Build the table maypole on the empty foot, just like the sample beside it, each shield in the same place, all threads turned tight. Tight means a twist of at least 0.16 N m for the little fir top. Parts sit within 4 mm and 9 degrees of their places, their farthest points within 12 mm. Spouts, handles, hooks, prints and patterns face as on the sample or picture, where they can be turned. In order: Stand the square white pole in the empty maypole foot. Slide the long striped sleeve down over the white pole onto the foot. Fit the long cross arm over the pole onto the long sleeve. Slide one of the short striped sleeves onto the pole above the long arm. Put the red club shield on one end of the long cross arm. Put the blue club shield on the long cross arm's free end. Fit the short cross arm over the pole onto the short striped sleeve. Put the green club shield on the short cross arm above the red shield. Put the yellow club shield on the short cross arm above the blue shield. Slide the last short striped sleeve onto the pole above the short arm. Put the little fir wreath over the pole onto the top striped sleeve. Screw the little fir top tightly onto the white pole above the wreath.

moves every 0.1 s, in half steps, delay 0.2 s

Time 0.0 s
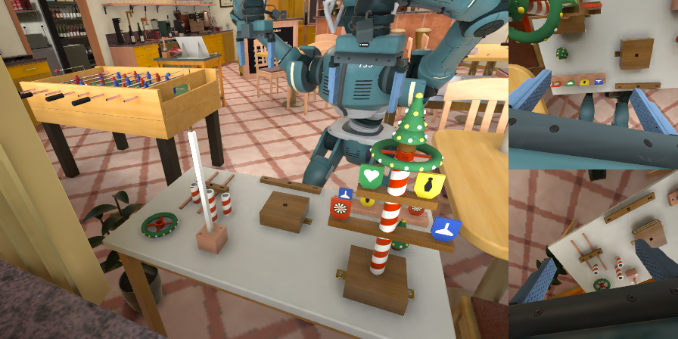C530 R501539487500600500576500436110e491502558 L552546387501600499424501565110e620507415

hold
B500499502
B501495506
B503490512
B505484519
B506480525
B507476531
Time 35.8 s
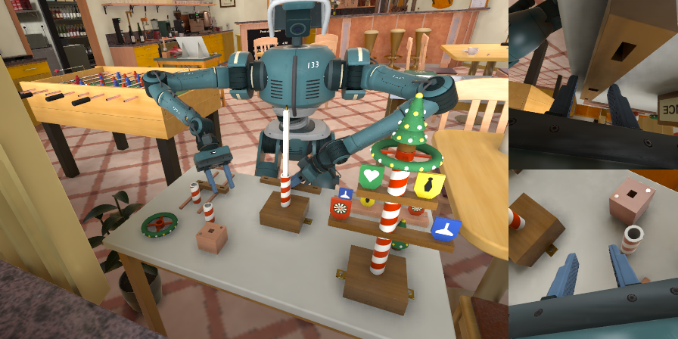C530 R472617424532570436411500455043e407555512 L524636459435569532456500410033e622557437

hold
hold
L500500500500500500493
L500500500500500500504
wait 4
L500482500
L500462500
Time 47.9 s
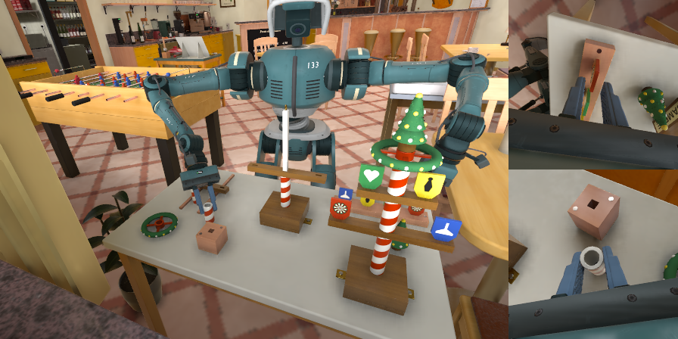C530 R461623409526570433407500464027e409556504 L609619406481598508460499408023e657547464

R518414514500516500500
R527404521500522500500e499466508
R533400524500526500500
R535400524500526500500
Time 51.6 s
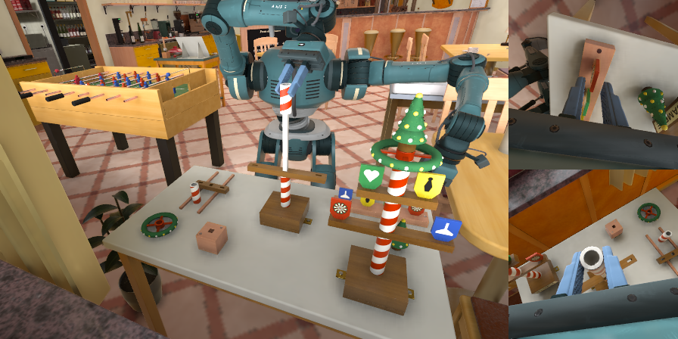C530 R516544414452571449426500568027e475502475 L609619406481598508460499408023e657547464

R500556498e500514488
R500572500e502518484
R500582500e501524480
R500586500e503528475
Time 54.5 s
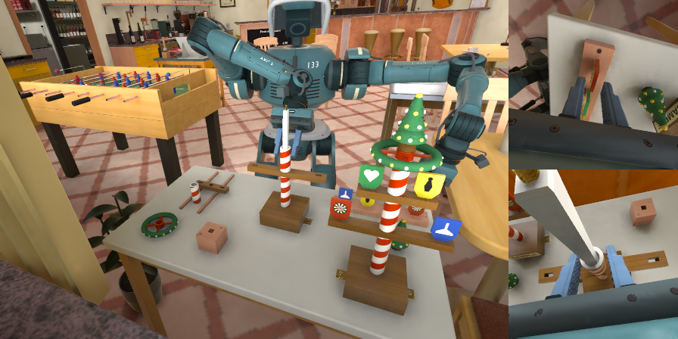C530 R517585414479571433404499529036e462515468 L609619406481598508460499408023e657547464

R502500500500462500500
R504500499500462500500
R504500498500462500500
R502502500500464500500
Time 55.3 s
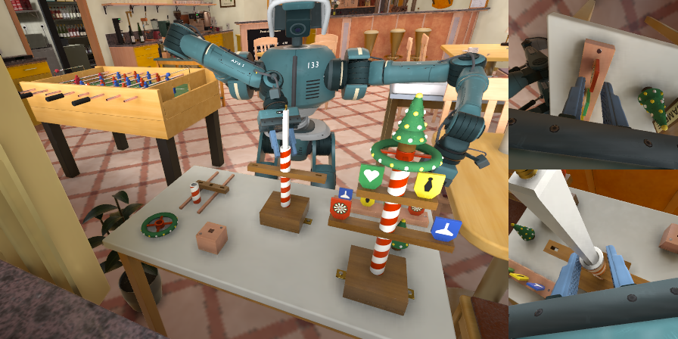C530 R518585414518571431404499474036e443517476 L609619406481598508460499408023e657547464

R502502502502464500500
R502502502500470500500
R502498500500480500500
R502500500500488500500
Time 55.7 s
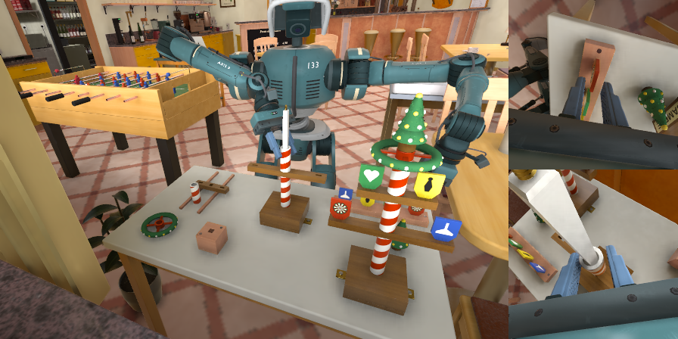C530 R518585414535570438413499450036e437519479 L609619406481598508460499408023e657547464

hold
hold
hold
R498500500500500500486
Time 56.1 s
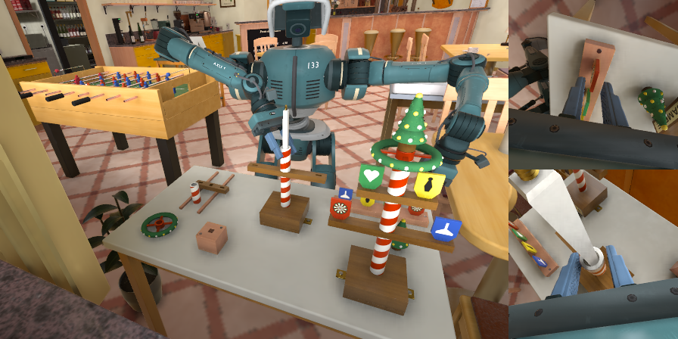C530 R519585414538570440416499446036e436519480 L609619406481598508460499408023e657547464

hold
R500500500
hold
hold
hold
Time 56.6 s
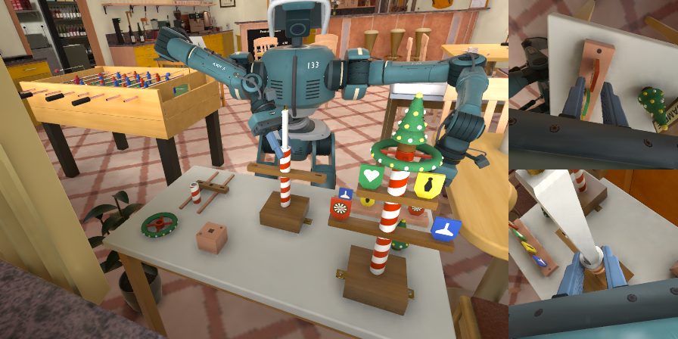C530 R518585414538570440416499446026e436519480 L609619406481598508460499408023e657547464

R500500500500502500500
R500500500500508500500
R500500500500518500500
R498500498500526500500
R498500498500532500500
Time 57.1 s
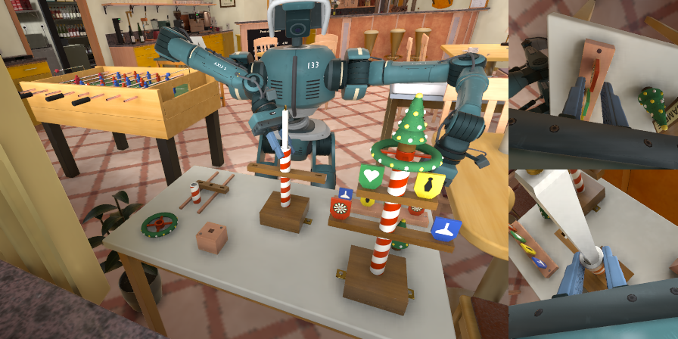C530 R518585414534571438413499451026e437519479 L609619406481598508460499408023e657547464

R498500500500536500500
R498500500500538500500
R498500500500538500500e544484480
R496500499500538500500
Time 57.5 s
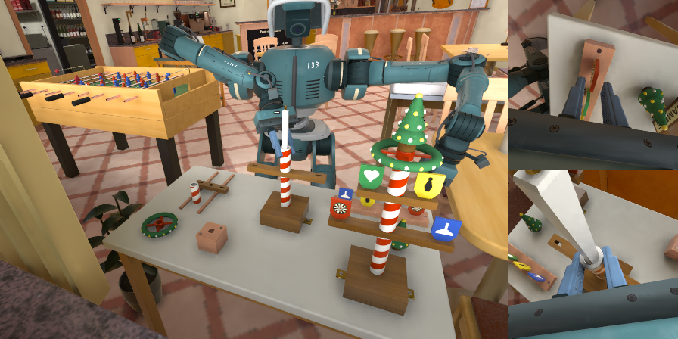C530 R518585414518571432403500475026e443518475 L609619406481598508460499408023e657547464

R496500501500538500500
R498500500500538500500
R498500500500538500500
R498500500500538500500
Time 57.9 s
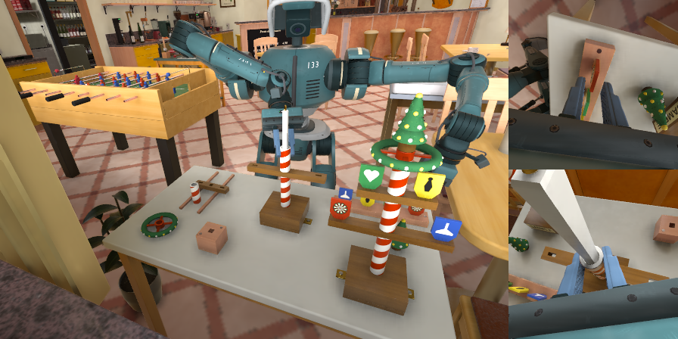C530 R517585414498571430400500502026e453516471 L609619406481598508460499408023e657547464

R498500502500538500500
R498500502500538502500
R496500501500538502500
R498500500500536500500e547498490
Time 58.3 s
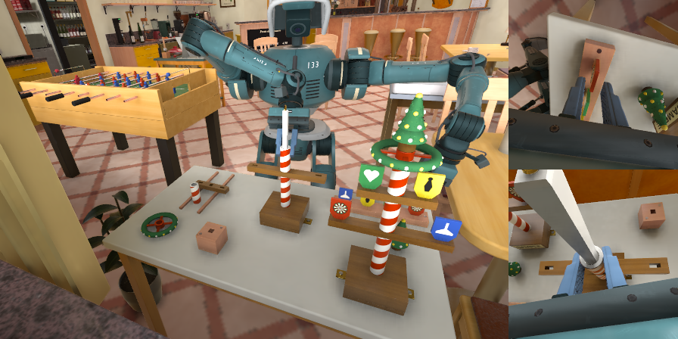C530 R517585414478571433405499530026e463515468 L609619406481598508460499408023e657547464

R498500502500536500500
R498500502500538500500
R498502502500536500500
R498500500500530500500
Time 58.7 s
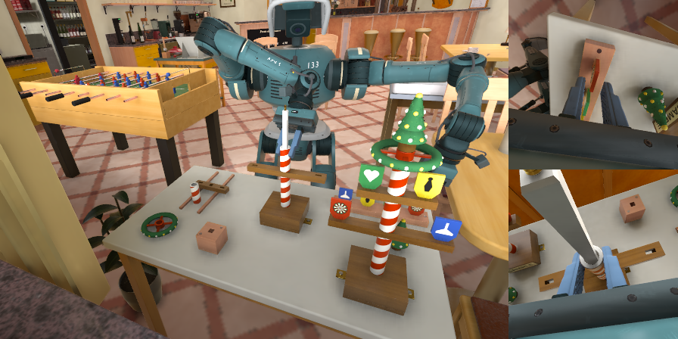C530 R516585414461571442416499555026e472516465 L609619406481598508460499408023e657547464

R498500502500520500500
R498500500500512500500
R500500500
hold
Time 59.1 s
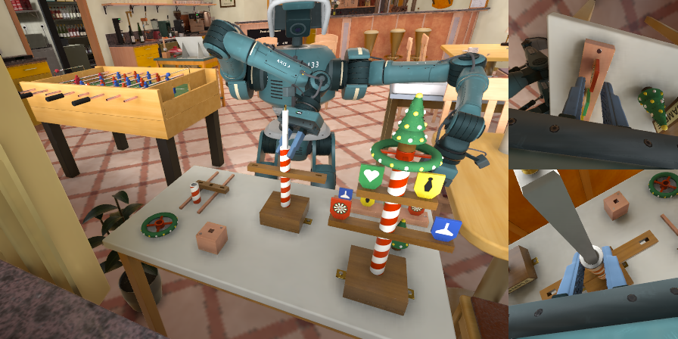C530 R516585414452571449427499568026e477517464 L609619406481598508460499408023e657547464

hold
hold
R500500500500500500515 L498516500
L496530501
L494536501
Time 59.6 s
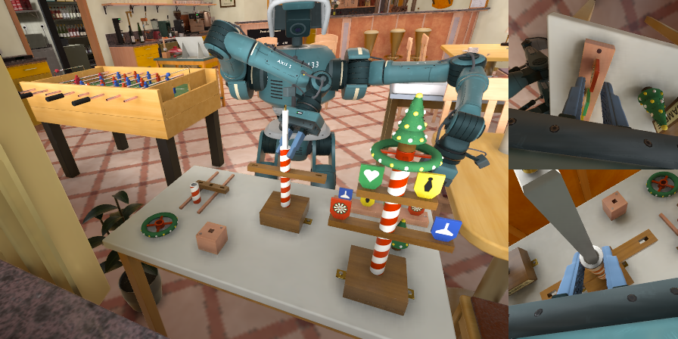C530 R516585414452571449427499568026e477517464 L609619406481598508460499408023e657547464

L494532501
L498520502
L500508500
hold
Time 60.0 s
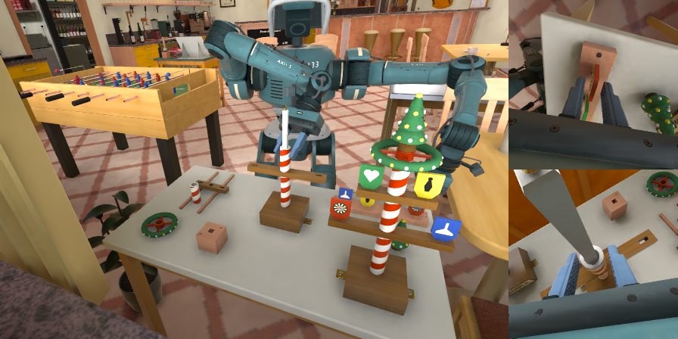C530 R516585414452571449427499568041e477517464 L607626406481598508460500408023e656549463

L500500500500500500477
hold
hold
hold
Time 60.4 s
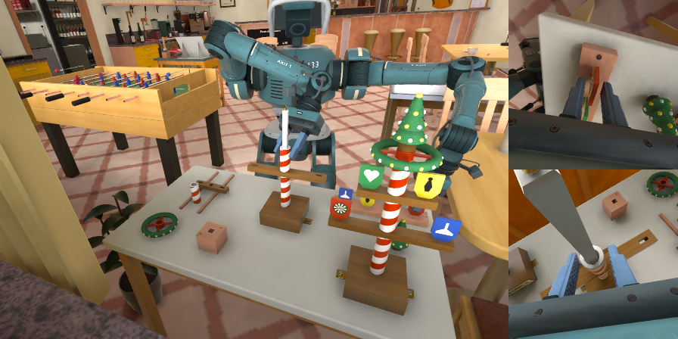C530 R516585414452571449427499568041e477517464 L607627406481598508460499408014e656549463

hold
hold
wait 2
R509490509
R519482520 L500496500
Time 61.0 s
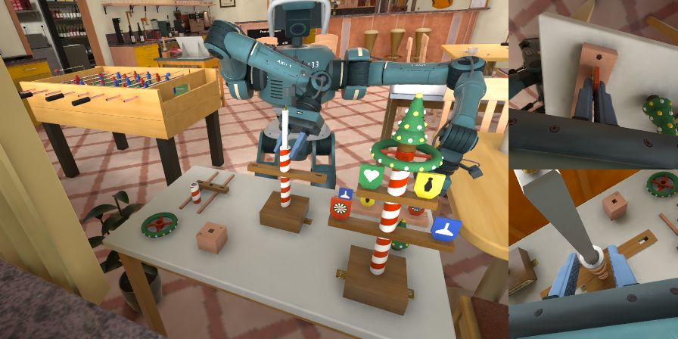C530 R516585414452571449427499568041e477517464 L608627406481598508460499408005e656549463

R524476527 L500482500
R524478531502502498500 L500464502
R513492539503510496500e511488507 L499444508
R500512544505518493500 L498432516
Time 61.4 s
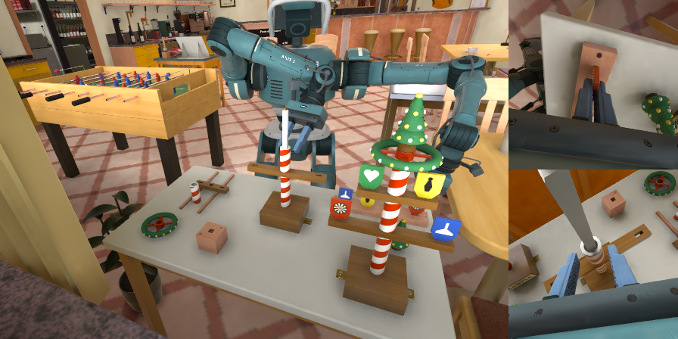C530 R520581419452572450427499569041e479515465 L608623406481598508460499408005e657548464

R486530550509524491500 L493438525
R479540557510530487500 L482452531
R473546558510532485500 L454462536
R469548558510532485500 L427468542
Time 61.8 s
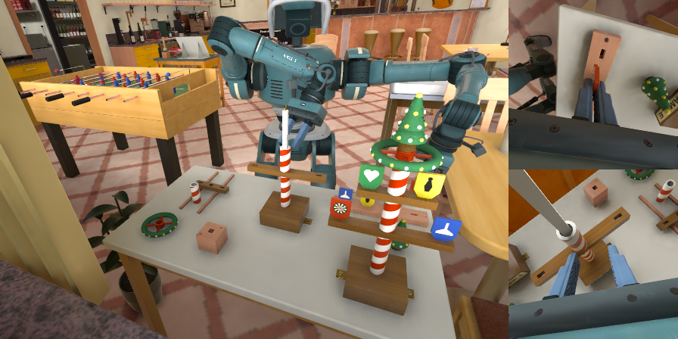C530 R518586430450578462440500580041e478516464 L606611411481598507460499408005e660546468

R463550555510532485500e457518496 L409472546e481476478
R454550550510534483500e445520499 L401478547
R445552545508534483500e434522503 L397482546
R437554541506532483500e424524508 L395484544
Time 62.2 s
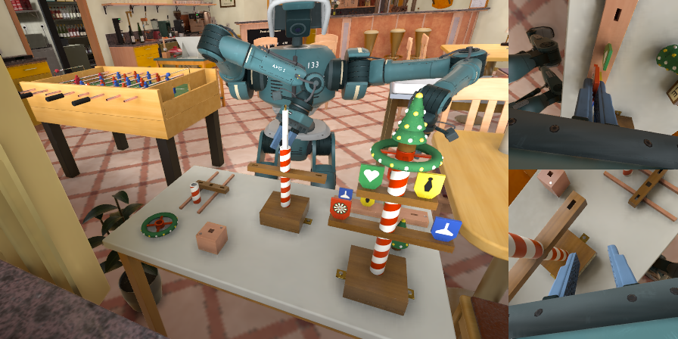C530 R511596442452586480460500592041e469520463 L589605421482598507460499408005e657542465

R428556538506532483500e415526515 L395484542
R420556535504532481500 L393486542
R419554529502532482500 L395488542
R420550524502532482500 L395488542
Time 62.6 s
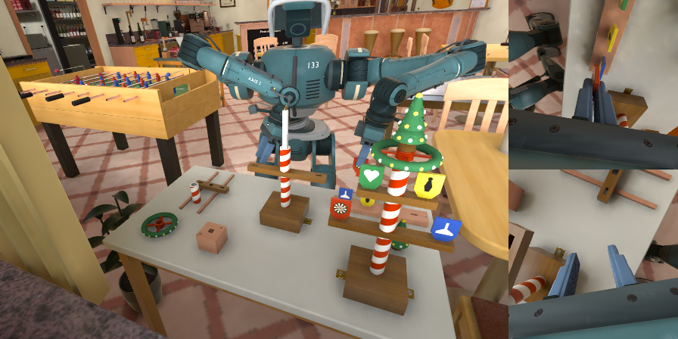C530 R496608450461592493483500599041e451526467 L567602430482598508460500408005e646536454

R424546520502532482500 L394486538e413466453
R429540513500532482500 L394486536e406464458
R437536508498534482500 L391482532
R442530504498534482500 L391482528
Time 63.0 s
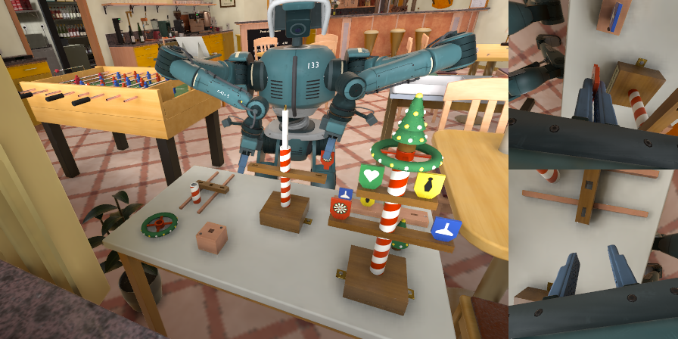C530 R480618454474596502507500600041e431533477 L545599439482598508460500408005e628529444

R447524499496532482500 L390480522
R453520494496530482500 L391478514
R459522493494530485500 L395472500e398486491
R465524494494526489500e467534545 L401468485e407488498
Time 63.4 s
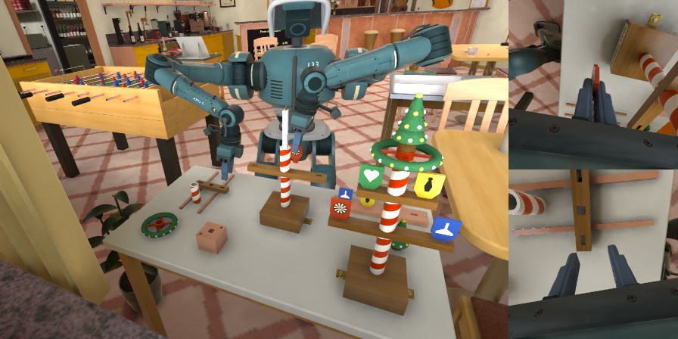C530 R469624454488599504531500595041e418539490 L522595444482598508460500408005e605525438

R477526497497516492500 L414464461
R488524498499508496500 L430464443
R496514497 L445466431
L453474435
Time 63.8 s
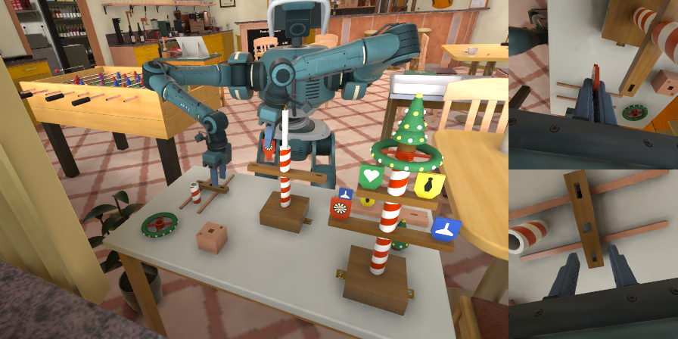C530 R463629453495600503543500590041e414545496 L503588437482598508460500408005e587524438

R500500500498500500500 L468492454
L483504476
L495506491
hold
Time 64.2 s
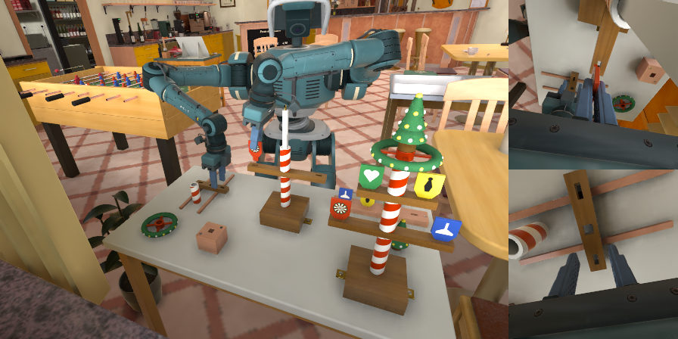C530 R463629453495600502544500590041e413545496 L495585427482598508460500408005e579527438

L500502498
hold
hold
L500506500
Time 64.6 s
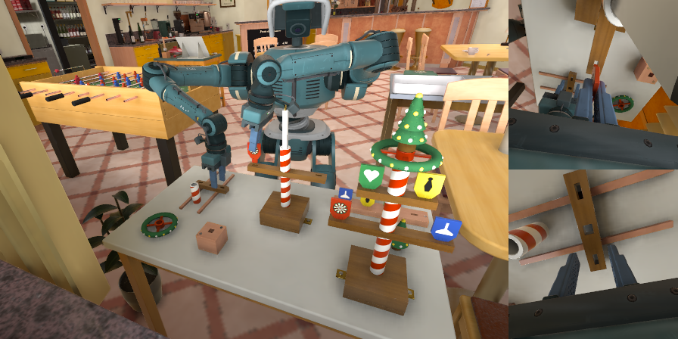C530 R463629453495600502544501590041e413545496 L495585427482598508460500408005e579528438

L500512498
L500514498
L500514500
L498514502497500494500
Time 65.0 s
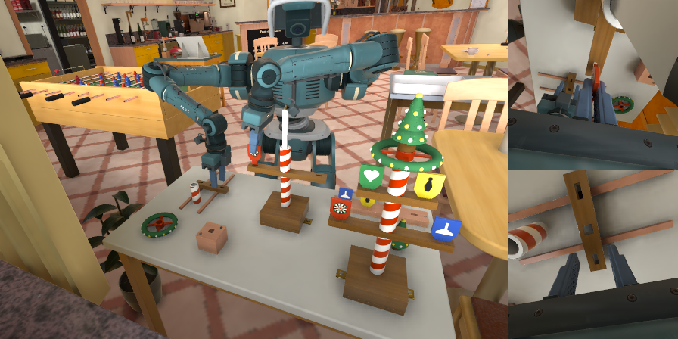C530 R463629453495600502544500590041e413545496 L495587426482598508460500408005e579529438

L496516501495500491500
L496516501494500489500
L498516500495500493500
L500510500497500494500
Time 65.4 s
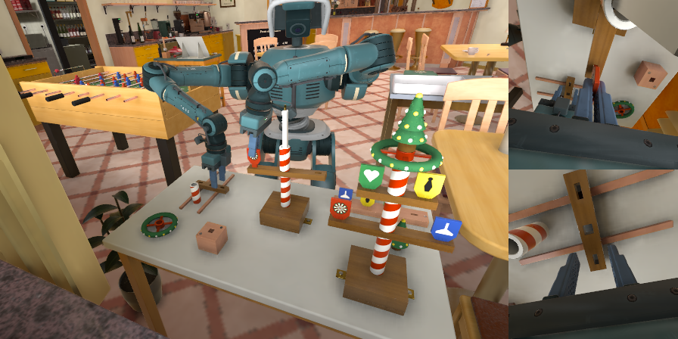C530 R463629453495600502544501590041e413545496 L494590427487599505460499408005e575529438

hold
hold
hold
L500508500498500498500
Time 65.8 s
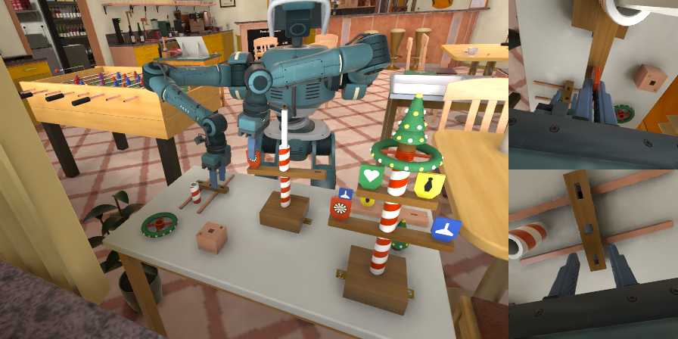C530 R463629453495600502544501590041e413545496 L494591427489599504460499408005e574529439

L498512500495500495500
L498516500495500491500
L498518500494500489500
L498518500496500488500
L498514502499500490500
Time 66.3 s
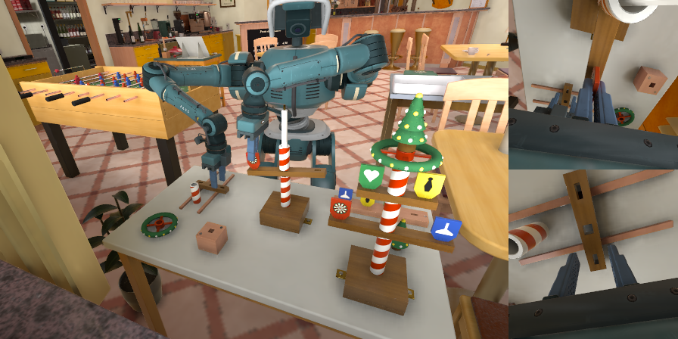C530 R463629453495600502544501590041e413545496 L494594427493600501460498408005e570529440

L502504500500500500500
L504496498501500510500
L507486495504500518500
L508480497509500521500
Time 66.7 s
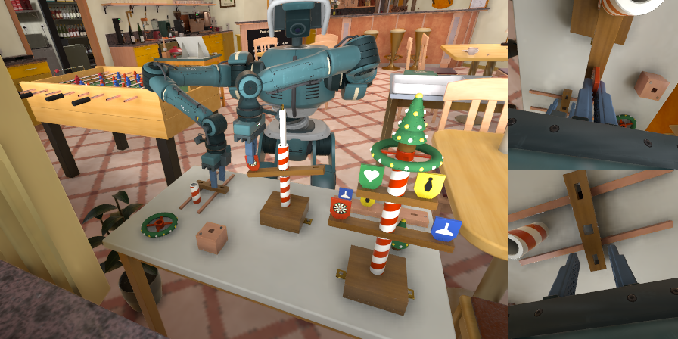C530 R463629453495600502544501590041e413545496 L494595427496600500460498408005e570529440

L508480497511500519500e543500488
L504486498510500513500e529500494
L502492500505500507500
hold
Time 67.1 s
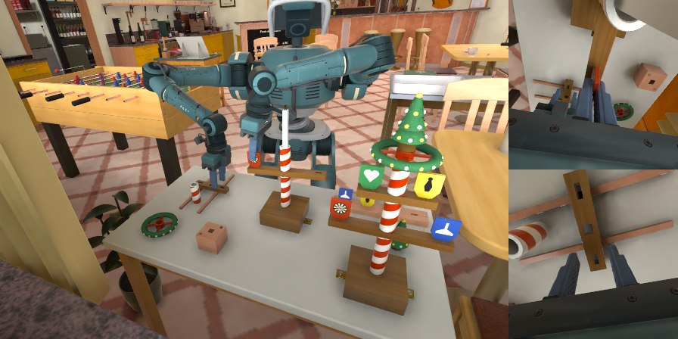C530 R463629453495600502544500590041e413545496 L495591426483598506460499408005e578529437

hold
hold
L500500500500500500513
hold
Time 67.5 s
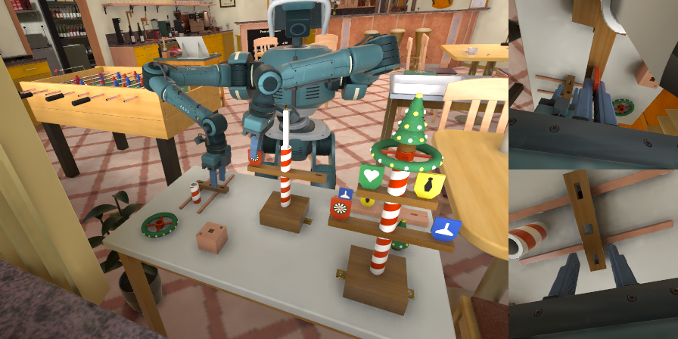C530 R463629453495600502544500590041e413545496 L495591426481598507460499408005e579529437

hold
hold
L500492500
L502476498
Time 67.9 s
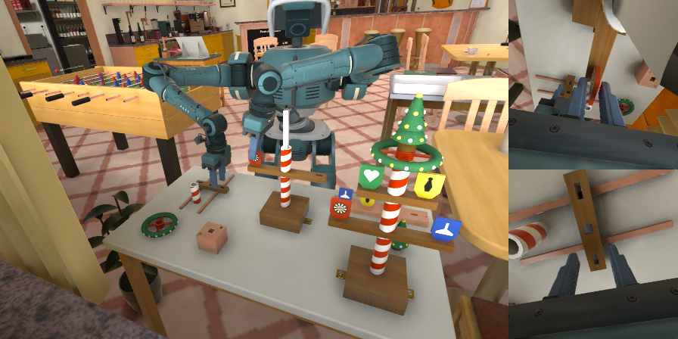C530 R463629453495600502544501590041e413545496 L495591426481598507460499408018e579529437

L504464503
L507462511
L510468533
L514474559
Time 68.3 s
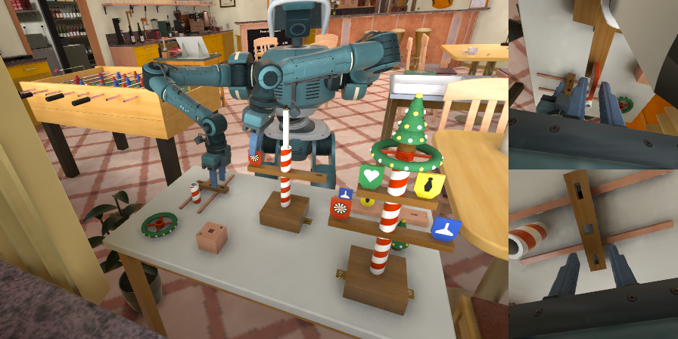C530 R463629453495600502544500590041e413545496 L496585427481598507460499408018e581526438

L521484570
L530496563
L550510544502500502500
L574522527503500506500e580498498
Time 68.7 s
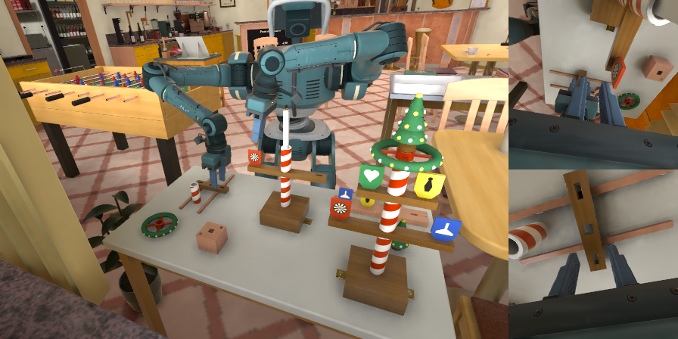C530 R463629453495600502544500590041e413545496 L500581438481598507460499408018e586521439

L594534512503500506500
L599538501505500505500
L602544493505500505500
L601544485503500508500
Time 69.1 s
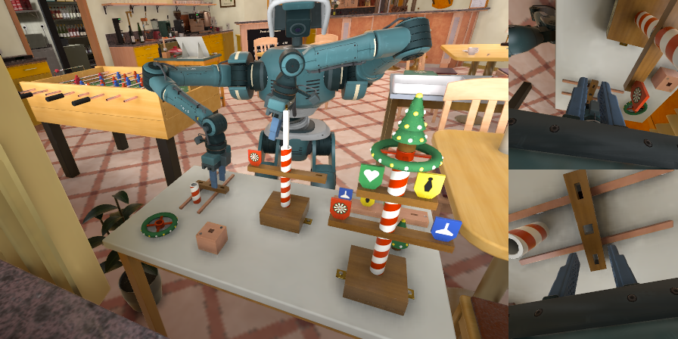C530 R463629453495600502544501590041e413545496 L516586443477597508460499408018e606523439

L598544481503500508503e606540523
L596544479505500507500e601542531
L594546476505500509500e596548538
L593548474506500511500
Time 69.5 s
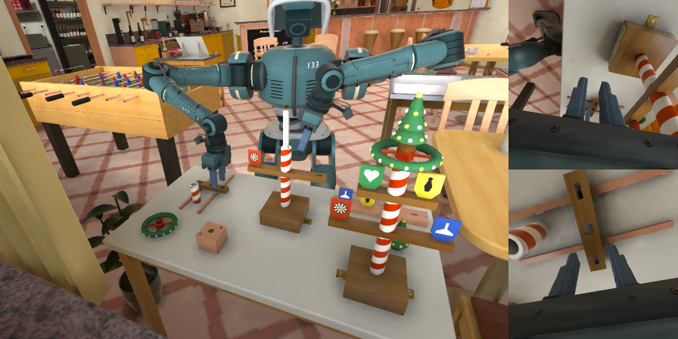C530 R463629453495600502544500590041e413545496 L537595440472595511460499408021e629532444

L587552469508502515500
L578556462511502521500
L567560457511500525503
L553562457512500527500
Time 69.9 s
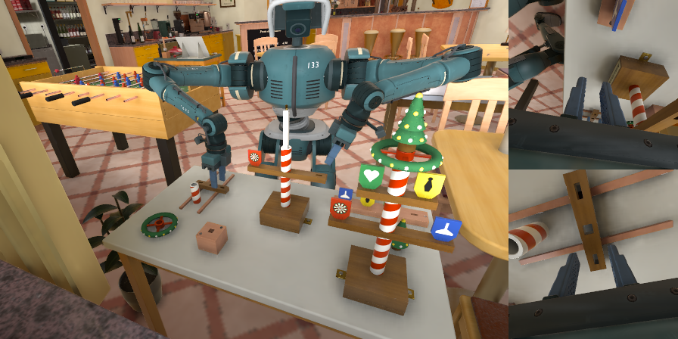C530 R463629453495600502544501590041e413545496 L555606434462591516460500408021e647545453

L532554466509500521500
L514542480506500511500
L501526496
L498512500
